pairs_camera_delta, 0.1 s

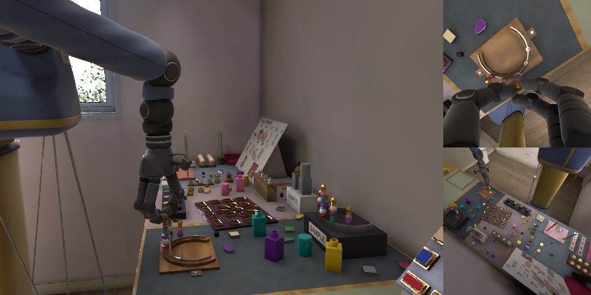R -144 173 830, 2 99 15, -51 14 -85, 0, tips 0 -12 158, 15 14 159, -15 1 156. Camera 393, -1 -99 -15

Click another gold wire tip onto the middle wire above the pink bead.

position x=+0 y=+1 z=+0 rotation rx=+0.1 ry=+0.0 rz=+0.2 thumb thumb_x=+0 thumb_y=-1 thumb_z=+0 index index_x=+0 index_y=+1 index_z=+0 middle middle_x=+0 middle_y=+1 middle_z=+0
